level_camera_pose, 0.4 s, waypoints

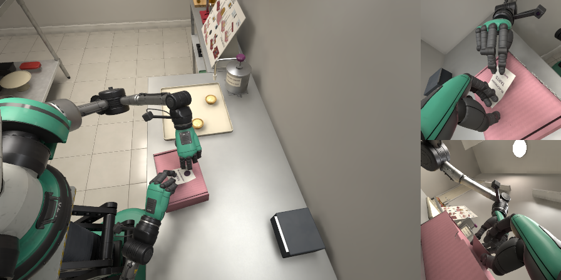R -107 646 291, 47 46 75, -10 -82 56, 19, tips 16 27 124, 24 61 125, 7 61 125, -10 42 59, -22 41 54. L -69 660 367, 1 100 -1, -26 1 97, 15, tips 15 -32 125, 25 -63 126, 6 -62 126, -10 -40 66, -22 -39 60. Base. Camera 740, 2 82 57, 100 -3 0
R473662323547546575490418556019t500500500i500500500m500500500r500500500l500500500 L483665342501600499474501597015t500500500i500500500m500500500r500500500l500500500 B500500500

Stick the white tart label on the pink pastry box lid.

R486658312553549569492422562039t499487499i500508500m500508500r500498504l501498504 L483666342500600500474500596014t501500500i499502499m499501500r500500499
